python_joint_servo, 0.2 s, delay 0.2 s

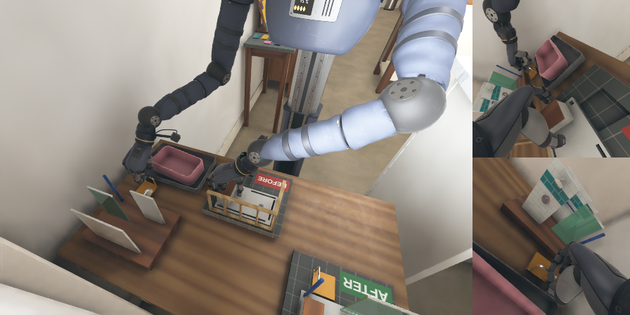R joints 5 13 12 78 -159 49 150, 524 -382 872, 3 -15 -99, 99 15 0, 0, tips 18 36 106, 19 51 108, 7 44 64, -10 42 57, -22 41 52. L joints 65 6 -122 76 47 -19 17, 437 -93 885, 14 5 -99, -13 99 3, 75, tips 15 -2 124, 24 -92 125, 7 -91 126, -10 -41 66, -21 -39 59. Torso joints 924. Base. Camera 784 135 1487, -60 -33 -73, -47 88 -1
right.servo_j([0.095, 0.223, 0.214, 1.362, -2.781, 0.858, 2.617])
right.gripper.move(0.000)
right.move_thumb(0.018, 0.036, 0.106)
right.move_index(0.019, 0.051, 0.108)
right.move_middle(0.007, 0.044, 0.064)
right.move_ring(-0.010, 0.042, 0.057)
right.move_little(-0.022, 0.041, 0.052)
left.servo_j([1.136, 0.107, -2.122, 1.319, 0.819, -0.326, 0.299])
left.gripper.move(0.075)
left.move_thumb(0.015, -0.002, 0.124)
left.move_index(0.024, -0.092, 0.125)
left.move_middle(0.007, -0.091, 0.126)
left.move_ring(-0.010, -0.041, 0.066)
left.move_little(-0.021, -0.039, 0.059)
torso.move(0.924)
base.move(0.000, 0.000, 0.000)

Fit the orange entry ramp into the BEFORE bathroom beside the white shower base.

right.servo_j([0.093, 0.223, 0.217, 1.387, -2.786, 0.880, 2.624])
right.move_thumb(0.019, 0.045, 0.101)
right.move_index(0.021, 0.042, 0.102)
right.move_middle(0.007, 0.045, 0.063)
right.move_ring(-0.010, 0.042, 0.056)
right.move_little(-0.021, 0.041, 0.051)
left.servo_j([1.135, 0.108, -2.121, 1.319, 0.818, -0.327, 0.300])
left.move_middle(0.007, -0.092, 0.126)
left.move_little(-0.021, -0.040, 0.059)
